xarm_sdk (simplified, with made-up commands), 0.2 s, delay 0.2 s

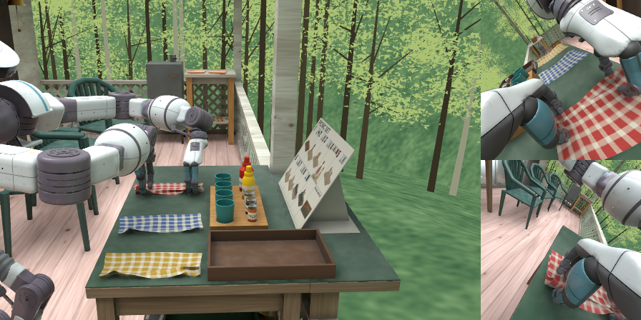R 490 326 27, -1 0 -100, -29 96 1, 34, tips 22 31 153, 30 85 155, 6 85 155. L 650 392 27, 0 0 -100, -28 96 0, 35, tips 21 -30 153, 30 -86 155, 6 -85 155. Base. Camera 1215 -1056 633, -24 92 -31, 97 26 1
right.set_servo_cartesian([490.3, 326.3, 26.6, 179.7, -0.3, -163.3])
right.set_gripper_position(244)
right.move_thumb(21.6, 30.7, 153.3)
right.move_index(30.1, 85.3, 154.7)
right.move_middle(6.0, 85.3, 154.6)
left.set_servo_cartesian([650.4, 391.7, 26.8, 179.8, -0.2, -163.9])
left.set_gripper_position(247)
left.move_thumb(21.2, -30.4, 153.1)
left.move_index(30.0, -85.6, 154.8)
left.move_middle(6.2, -85.3, 154.6)
base.move(0.0, 0.0, 0.0)

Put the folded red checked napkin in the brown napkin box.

right.set_servo_cartesian([492.4, 319.4, 26.5, 179.7, -0.3, -163.3])
right.set_gripper_position(243)
right.move_thumb(21.6, 30.3, 153.7)
right.move_index(30.1, 85.1, 154.7)
right.move_middle(6.0, 85.7, 154.9)
left.set_servo_cartesian([652.7, 385.1, 26.7, 179.8, -0.1, -163.9])
left.move_thumb(21.1, -30.5, 153.1)
left.move_index(30.3, -85.6, 154.1)
left.move_middle(6.2, -86.0, 154.8)
